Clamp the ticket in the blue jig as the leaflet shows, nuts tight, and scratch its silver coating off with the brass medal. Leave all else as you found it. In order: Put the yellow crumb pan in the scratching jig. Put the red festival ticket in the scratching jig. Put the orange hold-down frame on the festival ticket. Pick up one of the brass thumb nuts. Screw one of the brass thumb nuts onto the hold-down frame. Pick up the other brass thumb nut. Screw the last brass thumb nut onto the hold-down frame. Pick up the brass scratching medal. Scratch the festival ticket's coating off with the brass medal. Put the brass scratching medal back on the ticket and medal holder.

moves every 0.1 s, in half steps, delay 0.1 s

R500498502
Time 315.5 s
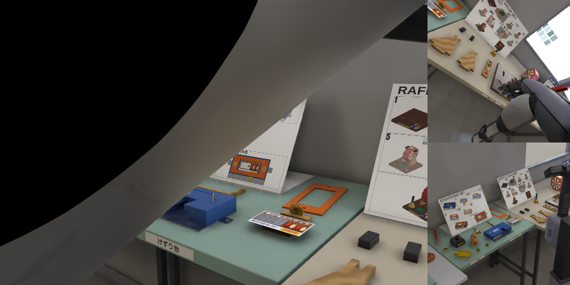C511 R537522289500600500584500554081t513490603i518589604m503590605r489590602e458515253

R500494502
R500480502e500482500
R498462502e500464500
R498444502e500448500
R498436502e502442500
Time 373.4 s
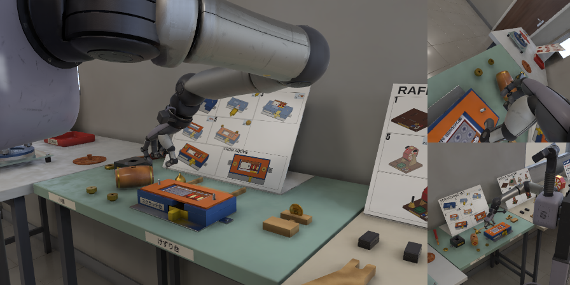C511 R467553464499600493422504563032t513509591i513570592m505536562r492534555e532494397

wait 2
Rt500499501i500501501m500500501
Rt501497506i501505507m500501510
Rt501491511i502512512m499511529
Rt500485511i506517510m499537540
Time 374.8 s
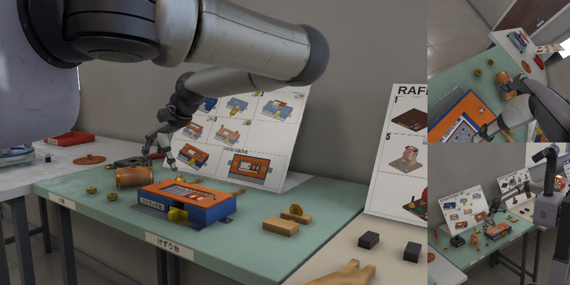C511 R467553464499600493422504563081t513489603i520589605m505589605r492534555e532494398

R417498527504500500500i501488500m500488500e456510552
R392498533504500498500t500505500i500488500m500488500e439512566
R375498539504502498500i500495500m500489500e424512572
R369498540506502499500t500502498i500495500m500495500
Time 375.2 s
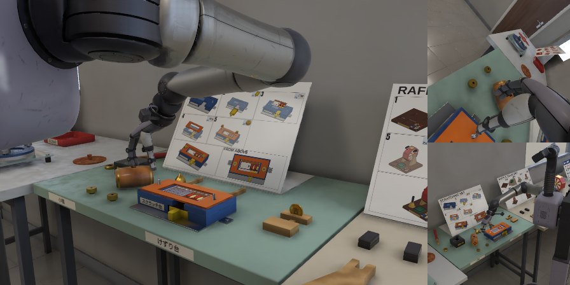C511 R457553468499600495422503563056t513504607i520571605m505573605r492534555e525495406

R371498540t500507499m500497500
R382498536506500501500t500499500i500499500e409504559
R394498531506500501500t500507500i500495500m500495499r500500499e414508547
R415506525t500503500i500499500m500499500r500500501e428514532
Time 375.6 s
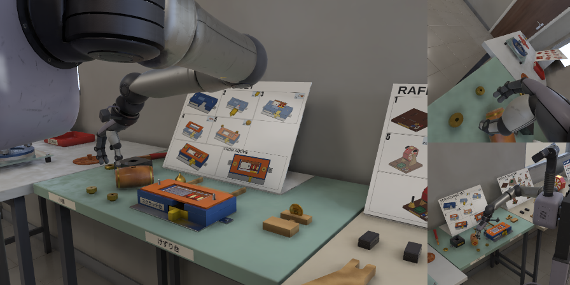C511 R433553475500600497423502564043t513509605i520565605m505565605r492534555e510495418

R438522517504500498500t500504500
R463534510t500504500i500499500m501500500r500500501
R481540504t500503500i500501500m500501500
R492532501502500500500
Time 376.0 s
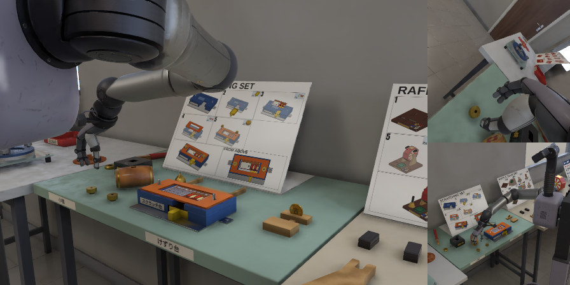C511 R422555479500600499423501564039t513512605i520564605m505563605r492534556e499498422

R498518500i500501500
hold
hold
hold
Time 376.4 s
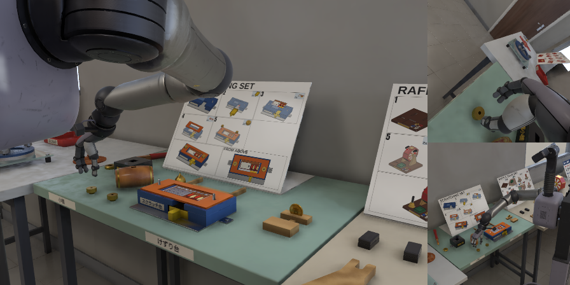C511 R420560479500600500423500564037t513514605i520564605m505564605r492534556e497500422

hold
hold
R500500500
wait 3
R500516496
R500534496500502500500
R501548494
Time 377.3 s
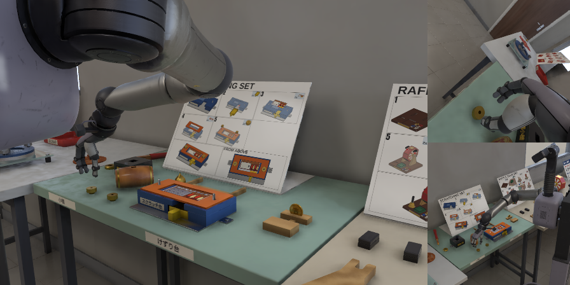C511 R421561479500600500423500564037t513515605i520564605m505564605r492534556e497500422

R500550496e493530493
R500542498
R500534498
hold
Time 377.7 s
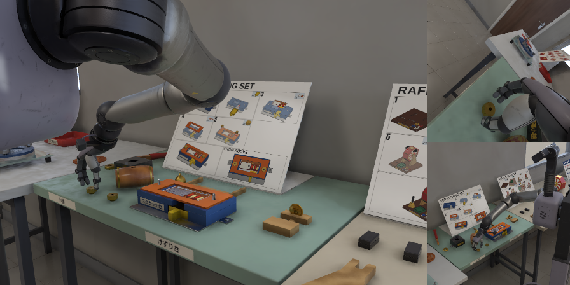C511 R421569479500600500423500564037t513515605i520564605m505564605r492534556e496504421

R500510498
hold
hold
hold
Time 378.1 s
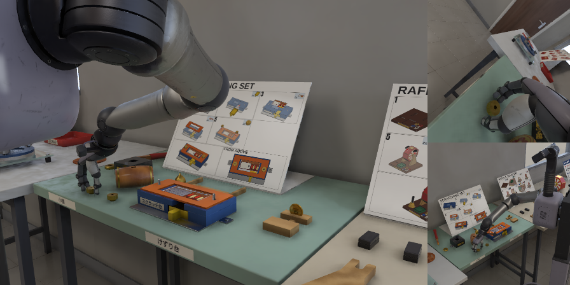C511 R421571479500600500423500564037t513515605i520564605m505564605r492534556e496506421

Rt500505500i500496500m500496500
R498498500t500506500i500495500m500495500
Ri500495500m500495500
Rt500505500i500495500m500495500
Rt500505500i500495500m500495500
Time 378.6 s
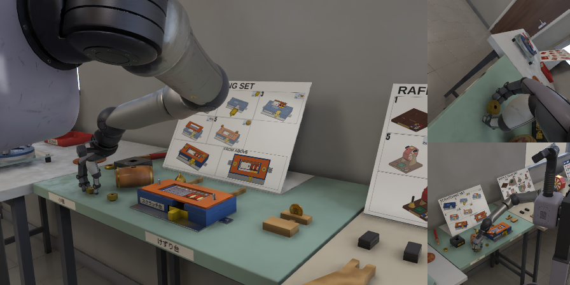C511 R421571479500600500423500564028t513519605i520560605m505559605r492534556e496506421

Rt500505500i500495500m500495500
Rt500505500i500495500m500495500
Rt499500500i500494500m500500499
Rt500504499i500498499m500498499
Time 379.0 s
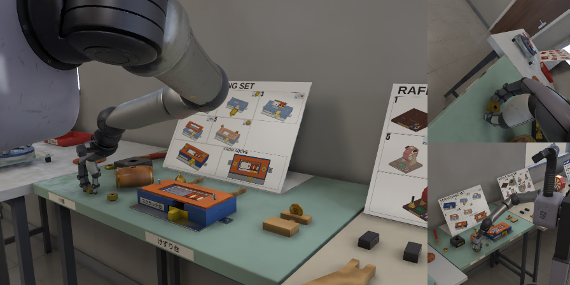C511 R421571479500600500423500564019t513523605i520554606m505555606r492534556e495506421

Rt500509498i499498499m500497499r500500498
Rt501513496i499498498m500495498
Rt501510497i499497499m500496499r500500497
Ri500496499m500495498
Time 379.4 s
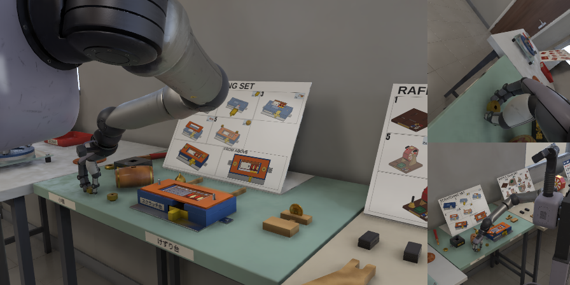C511 R421571479500600500423500564018t513524605i520554605m505555605r492534554e495506421

Rm500494498r500500498
Ri499495499r500500498
hold
Rt501510498r500500498
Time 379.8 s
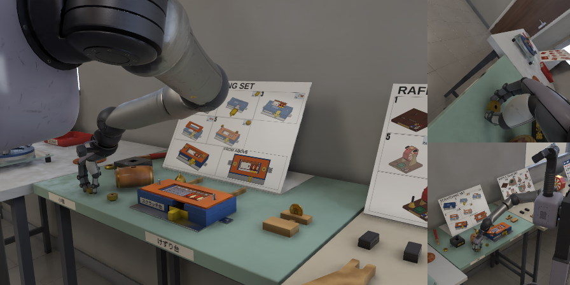C511 R421571479500600500423500564017t513524604i520553605m505555605r492534552e495506421

Rr500500498
Rr500500498
R500488500t501511497r500501498
R500468500r500501498
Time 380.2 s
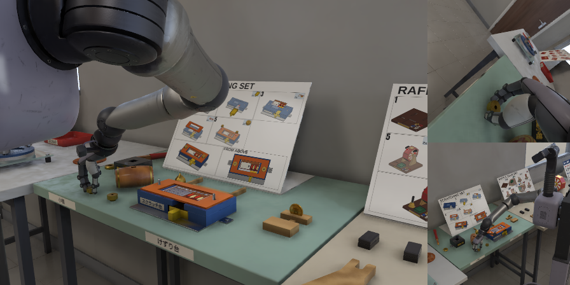C511 R421571479500600500423500564017t513524605i520553605m505555605r492534550e495506421

R502442498500504500500m499494498
R509416495500510500500t501511497i500495499r500501499e530460501
R532412487500522500500e549462491
R567430475500538500500t501512497i499494498m500493498r500501499e575468474
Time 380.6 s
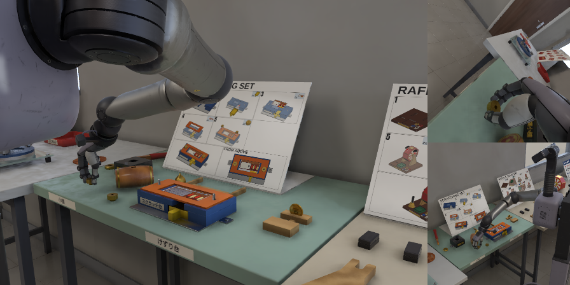C511 R422564479500600500425500566017t513525605i520553605m505555605r492535548e498501422

R598458464500550500500e591482457
R615482460500558500500e594494446
R615496460500560500500e585504441
R611502462500560500500e573506441
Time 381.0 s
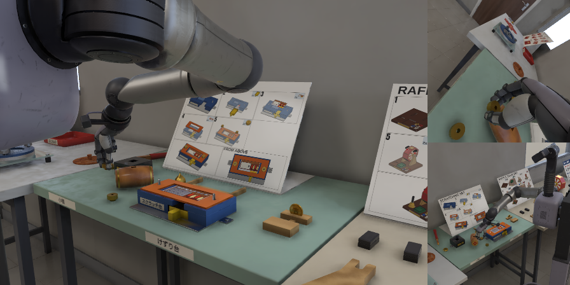C511 R436555474500600500444500583017t513524605i520553605m505554605r492536547e512497416

R602504465500554500500e563508442
R592504468500546500500e554506445
R579502472500538500500e543504452
R569502477500530500500
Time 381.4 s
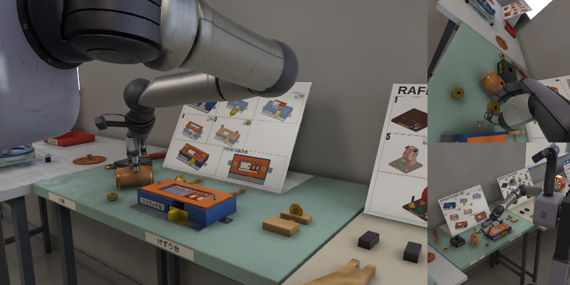C511 R454555468500600501474499596017t513524605i520553605m505554605r492536547e524499406

R554502482498522498500
R542502484498516498500
R527500489
R515498494
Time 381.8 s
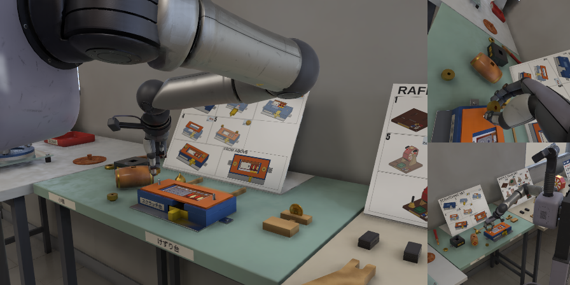C511 R465556465500600500489500599017t513524605i520553605m505554605r492536547e529498399

R506498497500502500500
hold
hold
hold
